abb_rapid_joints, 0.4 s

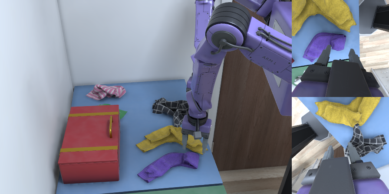R joints 121 18 36 125 -73 -46 28, 354 -106 119, 0 -1 -100, 96 -28 0, 48. L joints 123 -2 26 118 -63 -25 -10, 368 95 82, 0 0 -100, -98 19 0, 60. Torso joints 826. Base. Camera 435 950 890, 10 -82 -57, -99 -11 -2
T_ROB_R: MoveAbsJ [120.7,18.0,36.0,124.7,-72.7,-46.3,28.0], vmax, fine, tool0;
T_ROB_R: g_MoveTo 48.2;
T_ROB_L: MoveAbsJ [123.3,-1.8,25.7,117.8,-63.1,-25.3,-10.5], vmax, fine, tool0;
T_ROB_L: g_MoveTo 60.4;
Set_torso [825.9];
Set_base [0.0,0.0,0.0];

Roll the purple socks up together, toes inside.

T_ROB_R: MoveAbsJ [120.8,17.9,36.1,124.7,-72.6,-46.4,28.1], vmax, fine, tool0;
T_ROB_L: MoveAbsJ [121.9,-15.4,18.5,116.9,-99.5,-11.5,31.5], vmax, fine, tool0;
T_ROB_L: g_MoveTo 65.7;
